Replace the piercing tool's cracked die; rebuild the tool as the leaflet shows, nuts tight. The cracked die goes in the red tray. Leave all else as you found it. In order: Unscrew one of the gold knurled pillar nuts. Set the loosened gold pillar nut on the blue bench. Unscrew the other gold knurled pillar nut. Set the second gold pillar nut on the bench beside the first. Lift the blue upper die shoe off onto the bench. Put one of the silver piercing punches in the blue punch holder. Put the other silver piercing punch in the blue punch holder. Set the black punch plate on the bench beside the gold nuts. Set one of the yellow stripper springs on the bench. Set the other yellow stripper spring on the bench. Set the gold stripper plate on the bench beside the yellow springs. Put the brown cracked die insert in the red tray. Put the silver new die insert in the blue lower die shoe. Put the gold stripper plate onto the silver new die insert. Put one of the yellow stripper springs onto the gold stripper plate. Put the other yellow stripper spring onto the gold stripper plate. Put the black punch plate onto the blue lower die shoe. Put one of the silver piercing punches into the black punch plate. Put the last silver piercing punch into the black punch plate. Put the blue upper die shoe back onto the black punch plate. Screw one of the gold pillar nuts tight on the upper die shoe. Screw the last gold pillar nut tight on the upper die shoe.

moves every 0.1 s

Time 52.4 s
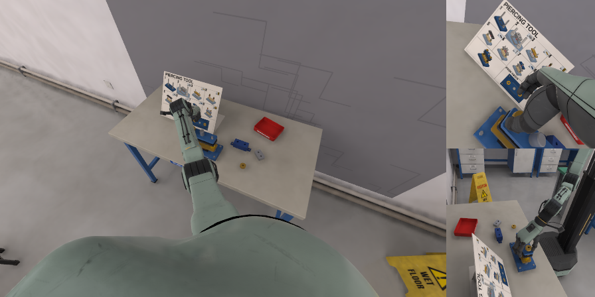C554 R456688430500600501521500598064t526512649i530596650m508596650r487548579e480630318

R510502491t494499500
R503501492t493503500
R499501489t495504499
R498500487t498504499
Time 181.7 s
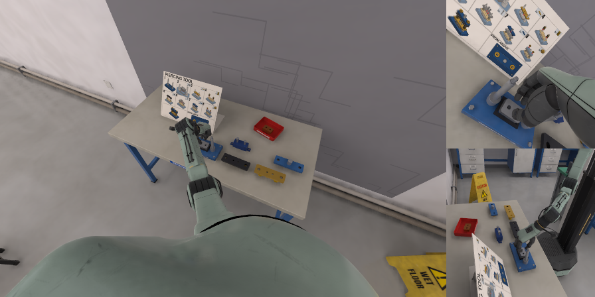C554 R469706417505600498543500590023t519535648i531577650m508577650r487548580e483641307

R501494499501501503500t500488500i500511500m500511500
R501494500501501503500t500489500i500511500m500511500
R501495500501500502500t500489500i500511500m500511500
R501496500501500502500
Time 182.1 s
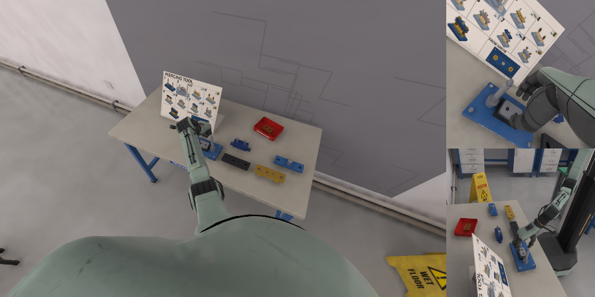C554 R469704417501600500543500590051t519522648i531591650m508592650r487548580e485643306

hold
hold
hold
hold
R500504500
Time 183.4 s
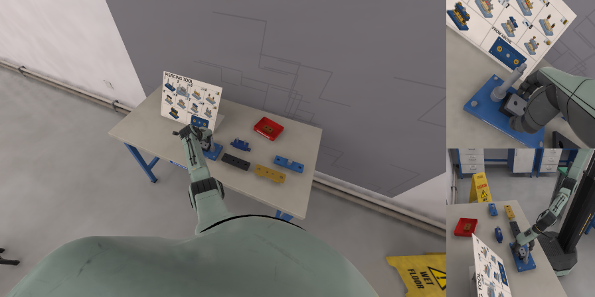C554 R469716417500600500544500590055t519519648i531593650m508594650r487548580e485642307

R499501497
R498500496
R498500496
R499500497
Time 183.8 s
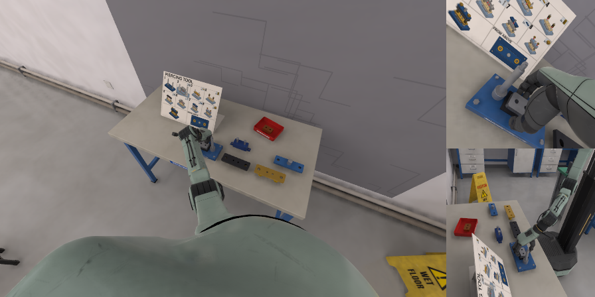C554 R468716415500600500544500590055t519519648i531593650m508594650r487548580e485643305

hold
R499500498
hold
R499500498
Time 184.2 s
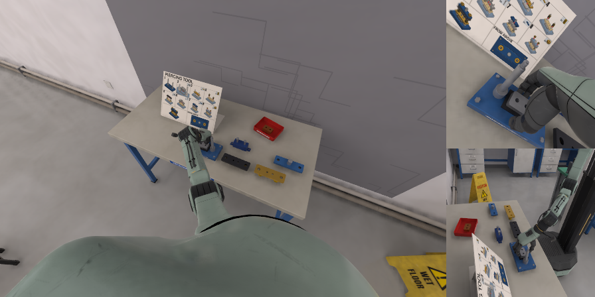C554 R468716414500600500544500590056t519519648i531594650m508594650r487548580e484644304

R499500498
hold
hold
R501499501i500498500m499498500
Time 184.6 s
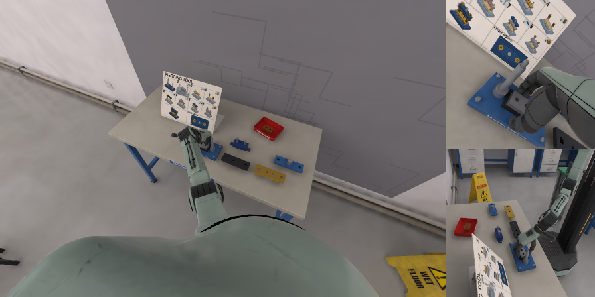C554 R468716414500600500544500590057t519519648i531595650m508595650r487548580e484644304

R501499502m499497500
R502499503i500498500
R502500503m500498500
R501500502m501500500
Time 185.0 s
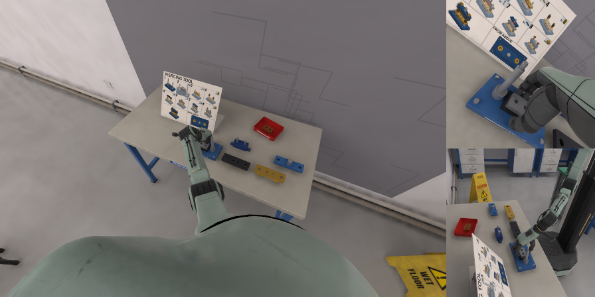C554 R468716415500600500544500590055t519519648i531593650m508593650r487548580e485643305

Ri500501500
Rm500501500
Rm500501500
R500499500t500498500i500501500m500502500
R500495500t500495500i500505500m500505500
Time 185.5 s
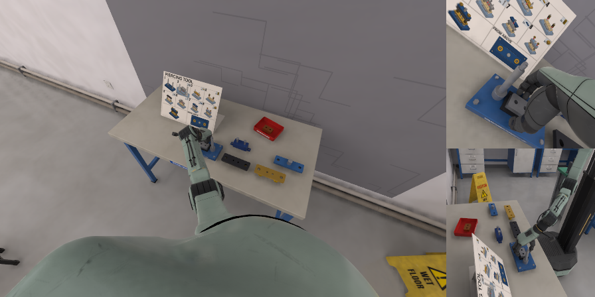C554 R468716416500600500544500590057t519518648i531594650m508594650r487548580e485643306

R501488500t500495500m500505500
R501477499t500496500m500504500
R502467499
R505459497
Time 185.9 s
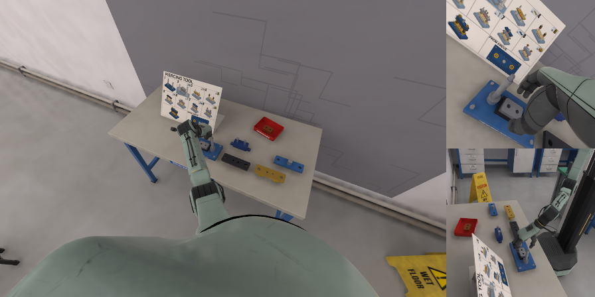C554 R469704415500600501544499590066t519513648i531599650m508599650r487548580e485644304

R510455495
R517455491
R524458488
R531464484
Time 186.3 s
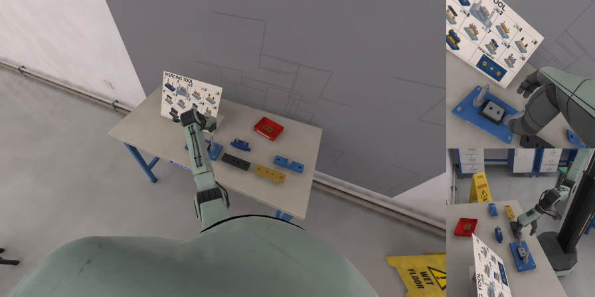C554 R478685411500600501544499590067t519513648i531599650m508599650r487548580e489648300

R537472481
R542480479
R545487477
R546494476
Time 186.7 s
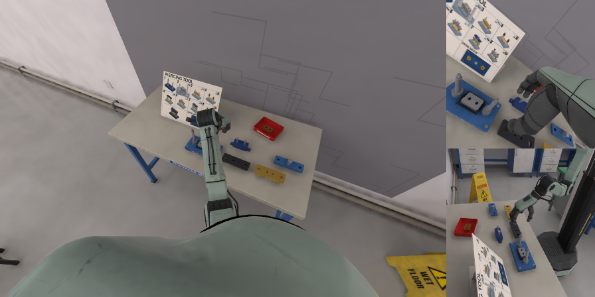C554 R494677402500600501544499590067t519513648i531599650m508599650r487548580e497653294

R546498477
R546502477
R546505476499499500500
R546507476
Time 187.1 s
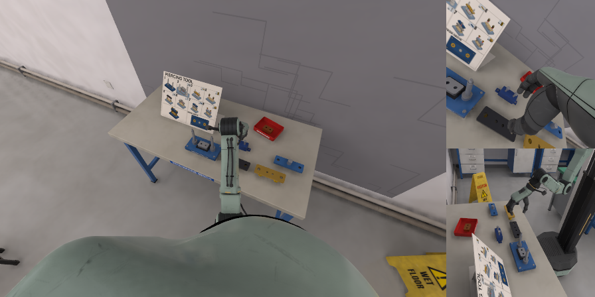C554 R517678390500600500543500590067t519513648i531599650m508599650r487548580e505658284

R545509477
R545511477
R544512477
R544513477
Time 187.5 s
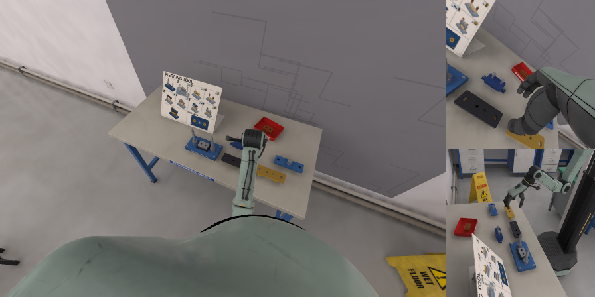C554 R536683379499600500542500591067t519513648i531599650m508599650r487548580e510661275

R544515477
R543518478
R540520479500500499500
R535524482
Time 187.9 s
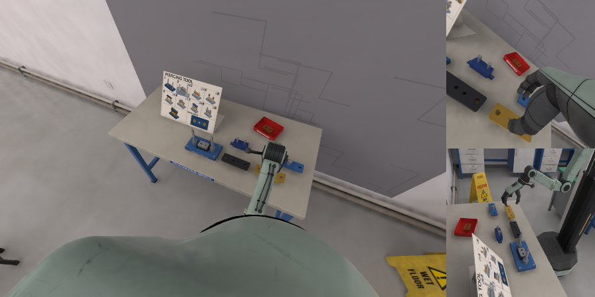C554 R555691370500600500542500591067t519513648i531599650m508599650r487548580e514663267

R528527486
R518526490
R510523494
R505518497
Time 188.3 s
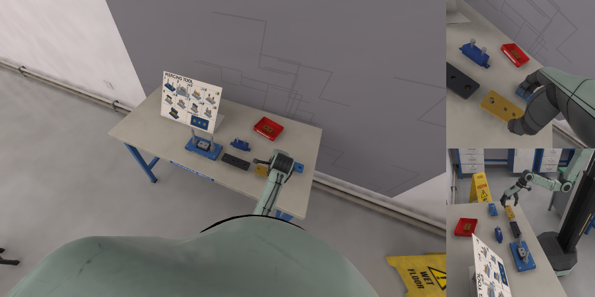C554 R562702366500600500542500591067t519513648i531599650m508599650r487548580e514664263

R502512499
R500505500
hold
hold
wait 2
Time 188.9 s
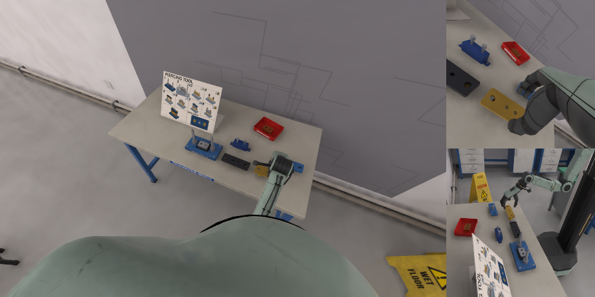C554 R562704366500600500542500591067t519513648i531599650m508599650r487548580e514664262

R500504500
R500508500
R500514500
R500518501
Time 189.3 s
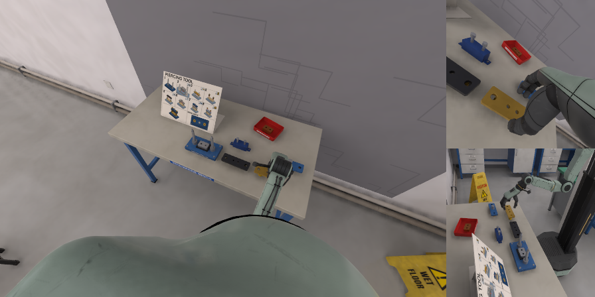C554 R562707366500600500543500591067t519513648i531599650m508599650r487548580e514664261

R500518500
R500515500
R500511500
R500507500
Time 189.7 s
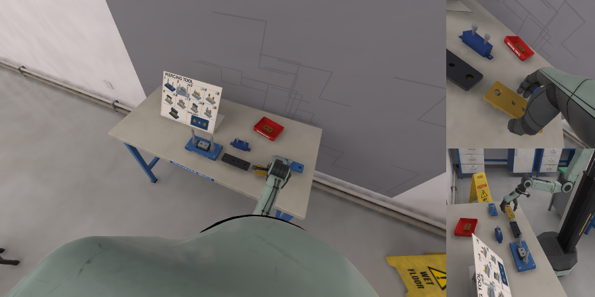C554 R562715366500600500542500591067t519513648i531599650m508599650r487548580e513665261

hold
hold
hold
Rt500505500i500496500m500496500
Rt500506500i500495500m500495500
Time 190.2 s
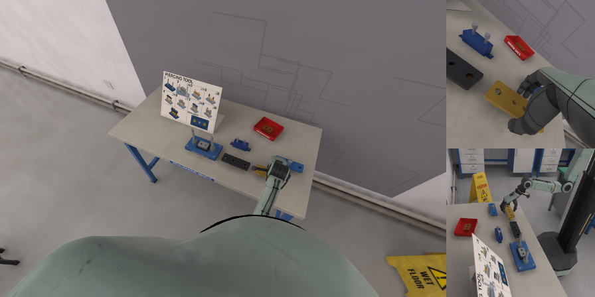C554 R562716366500600500543500591062t519515648i531597650m508597650r487548580e513665261

Rt500506500i500495500m500495500
R500501500t500504500i500495500m500495500
Rt500504500i500495500m500495500
Ri500495500m500495500
